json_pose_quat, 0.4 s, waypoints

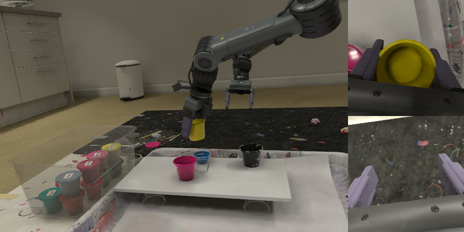R 380 -23 187, 8 56 -82, 100 -1 8, 94. L 500 361 197, 31 -12 -94, -38 -92 -1, 67. Base. Camera 254 1264 480, 31 -92 -24, -95 -30 -10
{"right": {"position": [0.380, -0.023, 0.187], "rotation": [0.178, -0.671, -0.679, -0.238], "gripper": 0.094}, "left": {"position": [0.500, 0.361, 0.197], "rotation": [0.030, 0.967, -0.192, 0.165], "gripper": 0.067}, "base": [0.000, 0.000, 0.000]}

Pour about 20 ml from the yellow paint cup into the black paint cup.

{"right": {"position": [0.381, -0.024, 0.187]}, "left": {"position": [0.412, 0.372, 0.199], "rotation": [0.025, 0.950, -0.301, 0.081], "gripper": 0.063}}
